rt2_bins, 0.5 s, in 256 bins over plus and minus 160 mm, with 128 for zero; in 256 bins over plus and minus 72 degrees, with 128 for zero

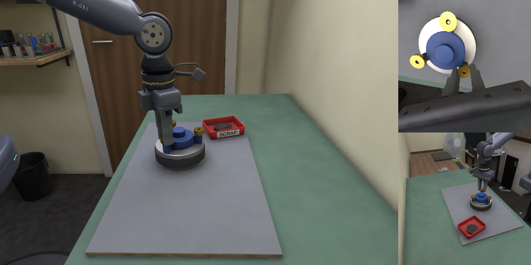R 566 -106 95, 1 0 -100, 20 -98 0, 23. Camera 496 -613 365, 25 85 -46, 95 -30 -3

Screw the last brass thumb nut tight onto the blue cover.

0 128 128 129 129 127 104 170
